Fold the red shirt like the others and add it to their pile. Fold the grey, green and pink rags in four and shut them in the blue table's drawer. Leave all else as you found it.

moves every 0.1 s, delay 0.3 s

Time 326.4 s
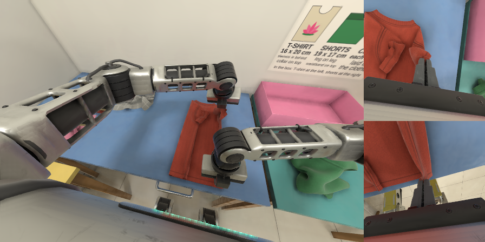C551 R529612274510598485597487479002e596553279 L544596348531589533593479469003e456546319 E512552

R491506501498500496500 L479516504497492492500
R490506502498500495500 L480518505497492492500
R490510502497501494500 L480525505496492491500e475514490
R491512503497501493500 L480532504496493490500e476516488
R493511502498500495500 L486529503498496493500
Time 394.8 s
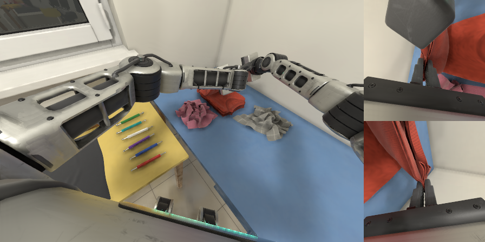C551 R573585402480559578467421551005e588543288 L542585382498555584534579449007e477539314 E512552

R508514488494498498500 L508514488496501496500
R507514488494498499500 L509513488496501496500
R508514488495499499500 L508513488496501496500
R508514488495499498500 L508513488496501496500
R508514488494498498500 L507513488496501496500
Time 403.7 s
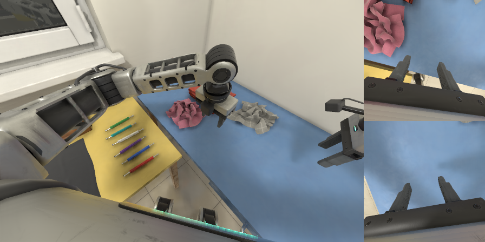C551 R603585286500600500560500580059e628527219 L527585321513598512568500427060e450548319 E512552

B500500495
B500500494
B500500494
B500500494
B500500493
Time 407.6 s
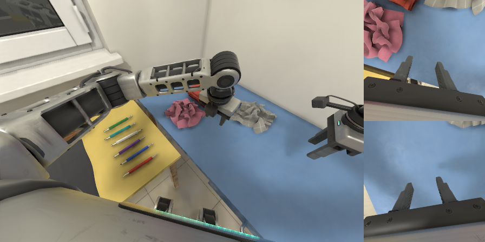C551 R602588292500600499560500580051e628528226 L531588324514598517573501432051e453550318 E512552

R490516534 L519515518507488495500
R490516534501500500495 L519515517507488496495
R490516533e487505532 L519515517506488496500
R490516532e486504530 L518516518506488495500
R493517524502500499500 L516518524507490495500
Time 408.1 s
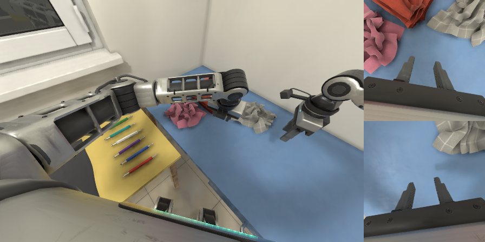C551 R596598313500600499560500580038e625531246 L542597334516593533588502453038e460553315 E512552

R496521515 L514520530507492496500
R498522511502500499500 L514521533507492496500
R497523511502500499500 L514522533507492495500
R497522511503500498500 L514522533507492495500e525500487
R497521510 L513520531507493496500
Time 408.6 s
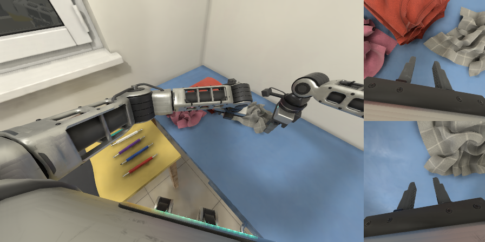C551 R592607326501600501560499580038e618535260 L550606346515588545595499469038e470557311 E512552

R498512506 L508511520505496497500
R500504502
hold
hold
R500500500
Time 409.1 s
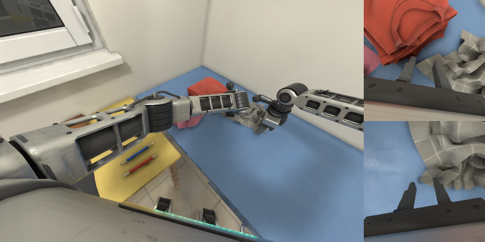C551 R591618331503600504560495580038e614540265 L557616361515581557598495481038e483557304 E512552

L499502501
hold
R500502500 L499504501
R500508500 L499510501
R500514500 L499516501
R500513501 L499517501
R500508501 L500509501
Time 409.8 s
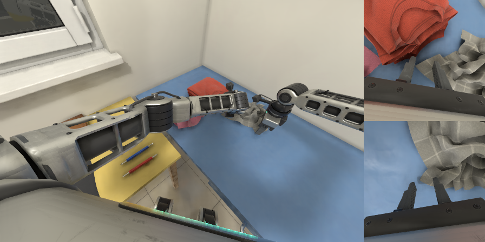C551 R591618331503600504560495580038e614540265 L557616361515580558598495481038e483557304 E512552

hold
hold
L499509500
hold
hold
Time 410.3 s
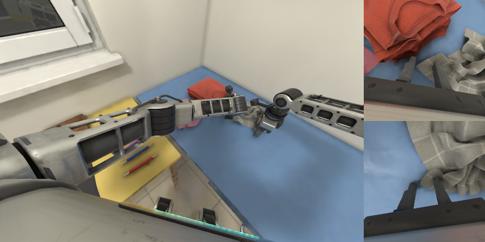C551 R591623331503600504560495580038e614543266 L557619362514580559598496481038e485559303 E512552

hold
R501501501
hold
hold
R500502501
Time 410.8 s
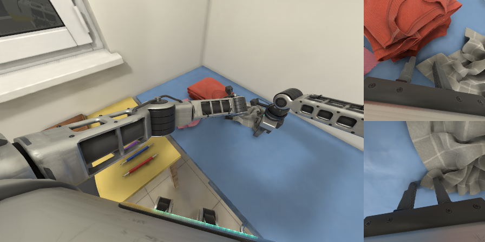C551 R591623331503600504560495580038e614543266 L557620362514580559598496481038e485559302 E512552

hold
hold
hold
hold
L499503500498506499500
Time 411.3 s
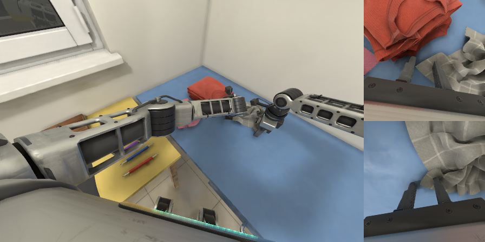C551 R591623331503600504560495580038e613543266 L557620362515580559598496481038e485559302 E512552

L500501500498511499500
L500499501498514500500
L500497500499514500497
L500495500500514500500
L500496500500513500500
L500501500499508499500
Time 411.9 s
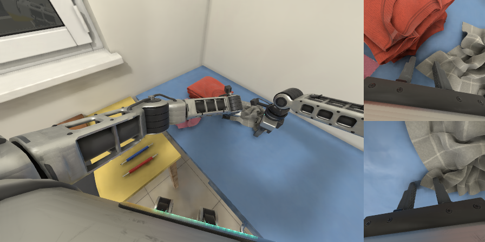C551 R591623331503600504560495580038e613543266 L557620361522581555595495468038e480560305 E512552

L500506500
L500508500
L500511500
hold
hold
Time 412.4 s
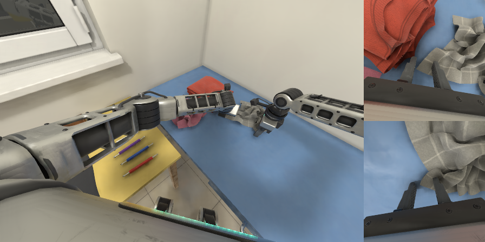C551 R591623331503600504560495580038e613543266 L557619361532580550588495452035e474560308 E512552

L500510499498500500500
hold
hold
hold
L503498499
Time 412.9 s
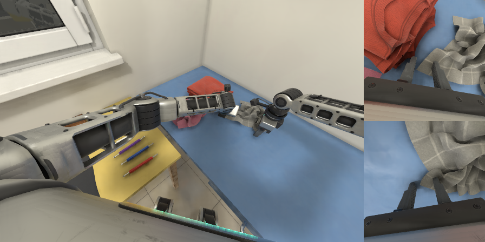C551 R591623331503600504560495580038e613543266 L557619362532580551588496452035e474561308 E512552

L506486500e503490504
L509476500e503486506
L507475496499501501500
L502476486498501503500
L497477476496502505500
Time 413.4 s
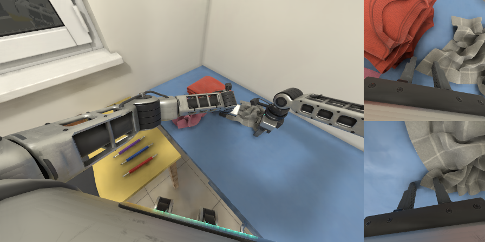C551 R591623331503600504560495580038e613543266 L558617361532580550588495452035e475559308 E512552

L494478471495502506500
L492480471495503506500
L477485478496503506500
L461492485495503505500e463498512
L453495489495503504500e456498512
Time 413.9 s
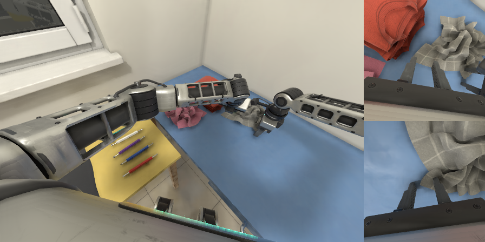C551 R591622331503600504560495580038e613543266 L559603352528585545587498450035e473553312 E512552

L453495489495504503500e455498509
L453495489495504504500
L452495489495504504500
L452495488495503504500
L452495488494503504500
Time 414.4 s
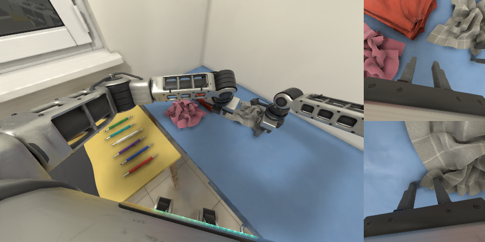C551 R591622331503600504560495580038e613543266 L542598343524589538583501445035e454552317 E512552

L453496488494504504500
L453496489495504504500e458492493
L452495489495504504500e458490491
L455495489495503503500e462490489
L472497493497502502500e477495492
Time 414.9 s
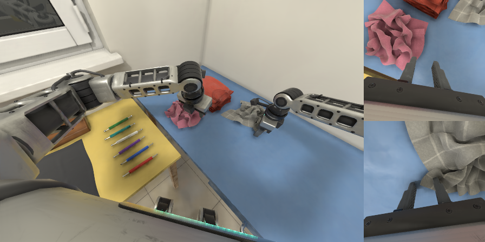C551 R591623331503600504560495580038e613543266 L516594337521594527579500439035e431551317 E512552

hold
L499501500499500501500
L500501501
L500501501
R500501501501500500493
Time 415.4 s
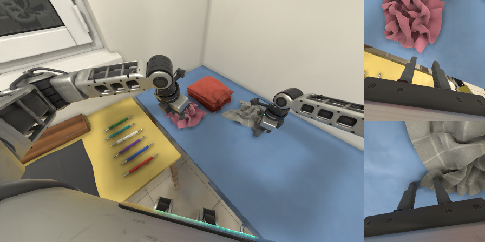C551 R591622331503600504560495580038e613543266 L496592332518596520575500434035e416547313 E512552

R501501502
R503501503500500500493
R503501504
R502501503500500500492
R503501503
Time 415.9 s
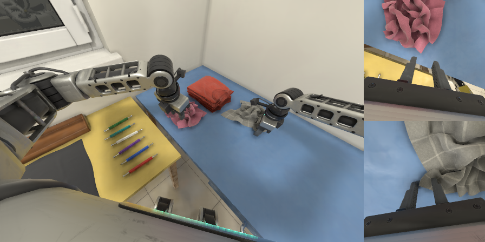C551 R591622331503600504559495580031e613543265 L496592332517597520576500435035e416547313 E512552

R503502504500500500492
R504502505500501500492
R504502504500500500495
R503502503
R501500500499500500500
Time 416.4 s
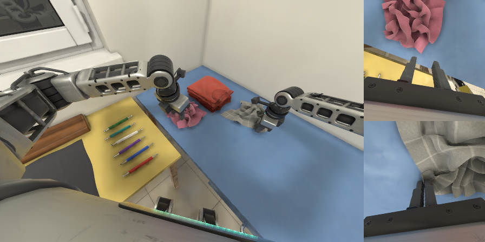C551 R592622333503600505560495580005e613543267 L496592332517597520576500435035e416547313 E512552

R499492495497500501500
R498485491496500503500
R499487493497500502500
R500495497
hold
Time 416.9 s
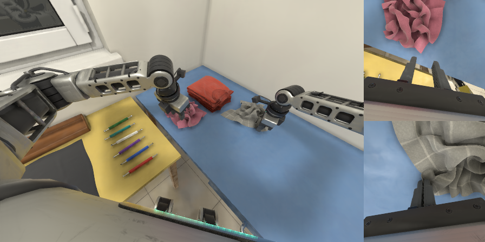C551 R593622334503600504560496580002e612543267 L496592332517597520576500435035e416547313 E512552

hold
hold
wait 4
R502499489500501502500
R504498478501502502500e515494479
R505498473502503502500e517492475
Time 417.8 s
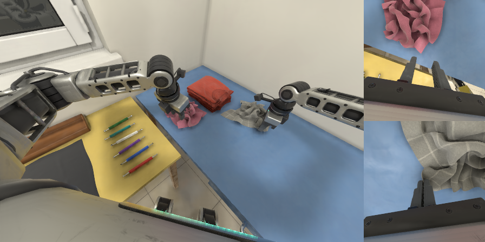C551 R593618332500600500560500580002e613541266 L496592332517597520576500435035e416547313 E512552

R504498474502503503500
R504499474501502503500
R505499474501502502500
R505499474502502502500
R503499474502502503500
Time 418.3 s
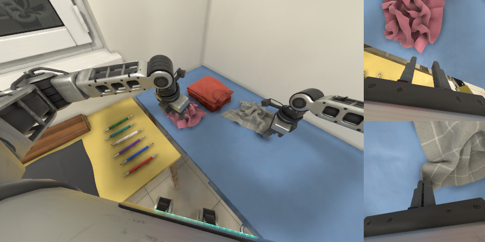C551 R594617321497600503563499578002e620539256 L496592332517597519576500435035e416547313 E512552

R496499474501503502500
R490500475501504501500
R486500475501503501500
R486500474501503502500
R486500473500503502500
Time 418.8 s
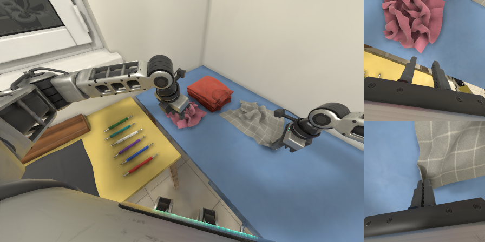C551 R595616307493600507566499575002e626537241 L496592332517597519576500435035e416547313 E512552

R486500474500504501500
R486500475501504501500
R485500474501503502500
R485500474501503502500
R486500474501503501500
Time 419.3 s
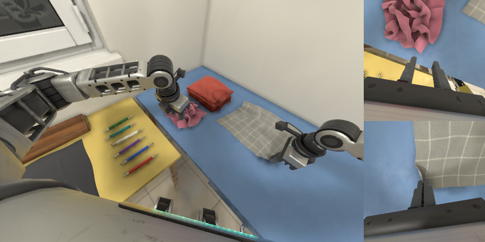C551 R587616293492599509571500571002e627536231 L496592332517597519576500435035e416547313 E512552

R486500474501503501500
R486500474501503501500
R486500475501503502500
R487500476500503502500
R492500485500502501500
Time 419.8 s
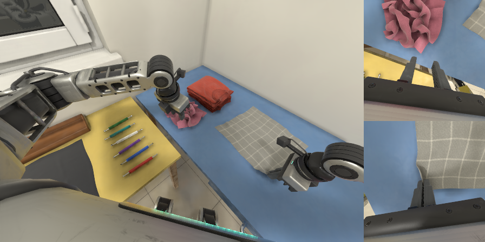C551 R580616280490599512574499567002e628534221 L496592332517597519576500435035e416547313 E512552

R497500495500501500500
hold
hold
hold
L516506499502496499500
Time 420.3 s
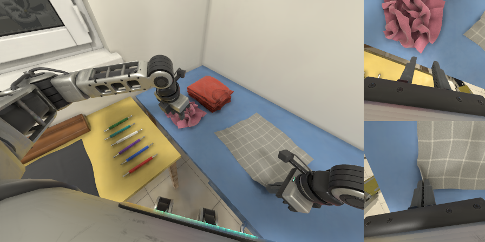C551 R574616269489598513577500563002e628533216 L496592332517597520576500435035e416547313 E512552

L532512499504492497500
L539514499505491497500
L538514499505491497500
L537513498505491497500
L537514498505491497500
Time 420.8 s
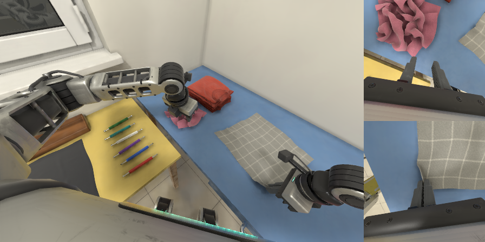C551 R574616269489599513577500563002e628533216 L505596332518595524580500441035e422550314 E512552

L538513499505491496500
L537514499505491496500e536510497
L533519499506491495500e532512494
L530525499508491494500e527515491
L529527498508491493500
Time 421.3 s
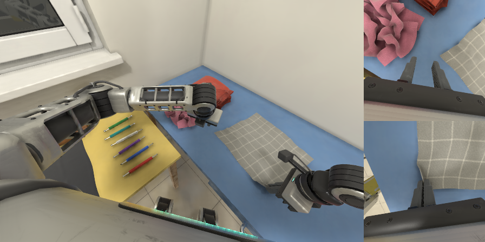C551 R574616269489599513577500563002e628533216 L526603331518592536589500455035e442557315 E512552

L527526499507491493500
L516523499504494496500
L505519499
L500513500
L500508501500501500495
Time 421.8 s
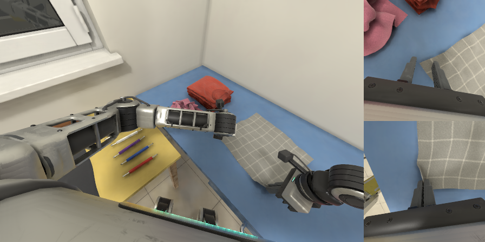C551 R574616269489599513577500563002e628533216 L542616330520584550596495471035e458565310 E512552

L501504500
L502501499500500500494
L504501498
L504501499500500500492
L504501499
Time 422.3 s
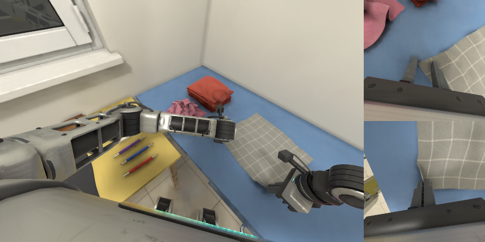C551 R574616269489598513577500563002e628533216 L542621330520584551596495471023e460568308 E512552

L504501499500500500492
L505501498500500500492
L505501499500500500495
L503501499
L501499500
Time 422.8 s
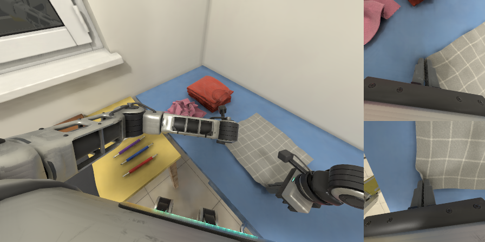C551 R574616269489598513577500563002e628533216 L545621330520584551596495471005e462568307 E512552

L498488501501500503500
R500500500 L496477502501500505500e504486508
L497482501501500504500
hold
hold
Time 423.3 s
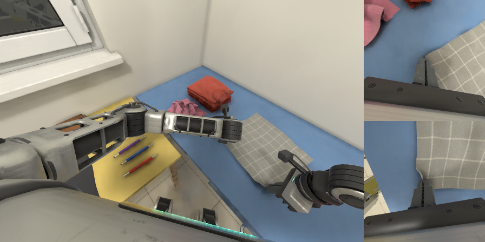C552 R574616269489598513577500563002e628533216 L545618329518584552596498471002e464568307 E512552

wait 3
L499499501
hold
L500500501
hold
hold
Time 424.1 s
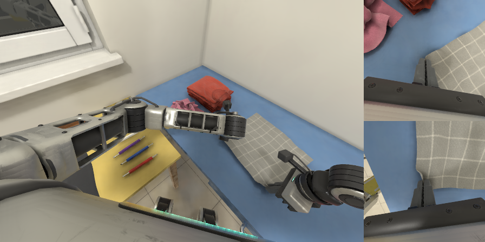C551 R574616269489598513577500563002e628533216 L545615330516584552596500471002e464565309 E512552

hold
R509492508499500499500 L501491501496495498500
R518484516 L502482502492490496500
R522481519498500498500 L503479502491488496500
R521481519 L503479502492488496500
R517478516 L503478503493488495500
R514475512 L503478503494489493500
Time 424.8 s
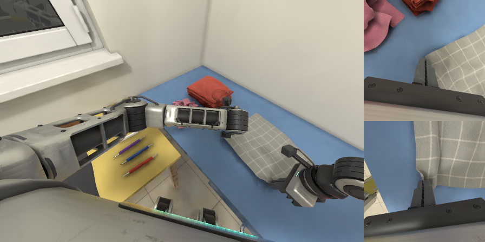C551 R578613273490599512577500563002e628532216 L545611330515586548598496478002e465564309 E512552

R512474510501499501500 L503477503494490492500
R512475510 L503477504494490492500
R512475510501499501500 L504477504495490492500e501493504
R512475510 L504478504495490492500
R512475510501499500500 L503478504495490492500
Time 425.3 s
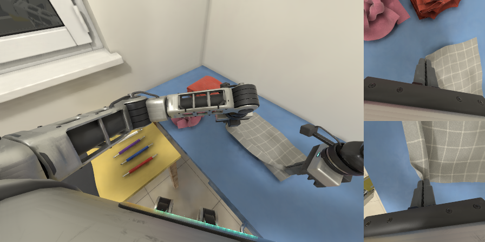C551 R586602280491599511577500564002e628529214 L547600331515591540599485499002e467562310 E512552

R512475510501498500500 L504477504495490492500
R511473510503498500500 L504474504496491490500
R510471510506499499500 L505471503497491488500
R510470509507499498500 L505470503497492488500
R510470508507498498500 L505470504497492488500
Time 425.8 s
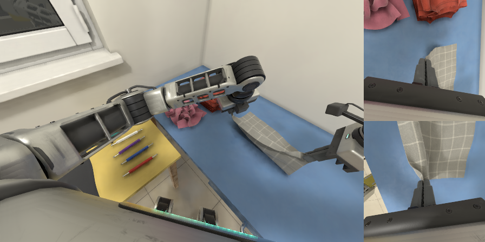C551 R593587285489599513575500566002e628527212 L548587333522592534594471520002e468559311 E512552

R510470509507498498500 L505470505498492487500
R509470509507499498500 L505470504498492487500e498495503
R507471507506499498500 L504471504500494489500
R505473505505498498500 L503472503501495491500
R504473505505498498500 L502473502502496492500
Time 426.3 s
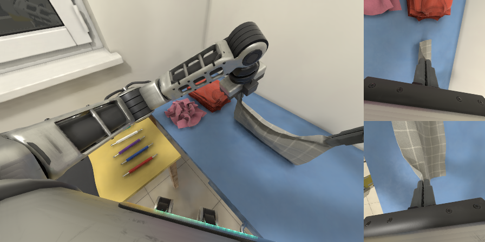C551 R599570291491596525573489568002e627526209 L551570336538587533579451537002e468557312 E512552

R504473504505498498500 L502473502502496492500
R504473504505498498500 L502473502502496492500
R504475504504498498500 L503475501501497493500
R502485502502499499500 L502484501501498495500
R501495501501500500500
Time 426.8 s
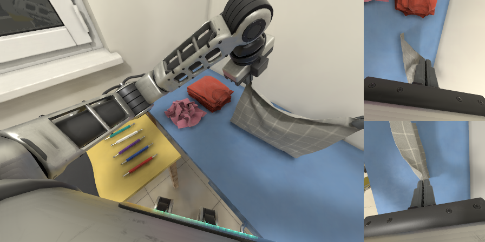C551 R602554294494594534570480568002e627525210 L553554337549578538565438544002e468554313 E512552

hold
hold
hold
hold
hold
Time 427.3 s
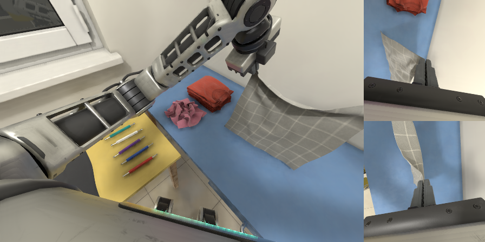C551 R603547295494592538569476569002e627525211 L554547338554574541559433545002e469553313 E512552

hold
hold
hold
hold
hold
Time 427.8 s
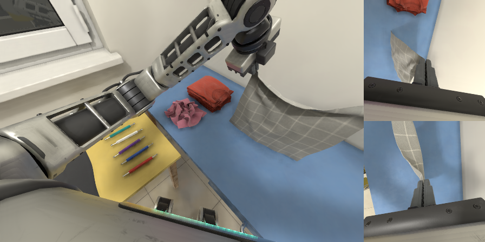C551 R603547295494592538569476569002e627525211 L554547338554574541559433545002e469553313 E512552

hold
hold
hold
hold
hold
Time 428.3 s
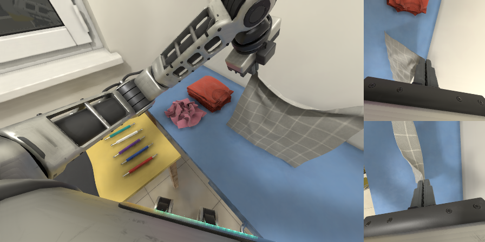C551 R603547295494592538569476569002e627525211 L554547338554574541559433545002e469553313 E512552

hold
hold
hold
hold
hold
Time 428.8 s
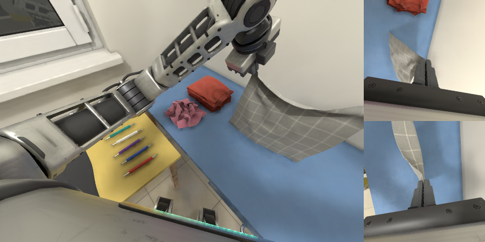C551 R603547295494592538569476569002e627525211 L554547338554574541559433545002e469553313 E512552

hold
hold
hold
hold
hold
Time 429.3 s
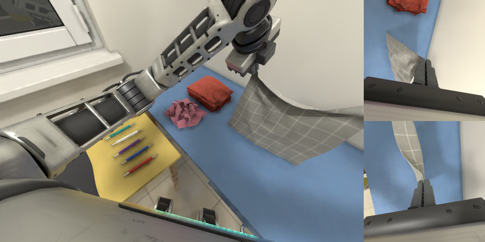C551 R603547295494592538569476569002e627525211 L554547338554574541559433545002e469553313 E512552

hold
hold
hold
hold
hold
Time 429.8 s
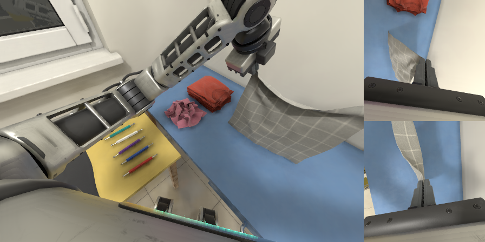C551 R603547295494592538569476569002e627525211 L554547338554574541559433545002e469553313 E512552

hold
hold
hold
hold
B498500500
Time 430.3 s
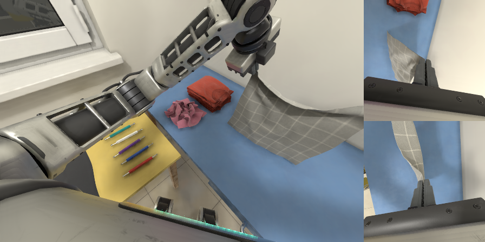C551 R603547295494592538569476569002e627525211 L554547338554574541559433545002e469553313 E512552

B492500500
B482500500
B471500500
B462500500
B454500500
B446500500
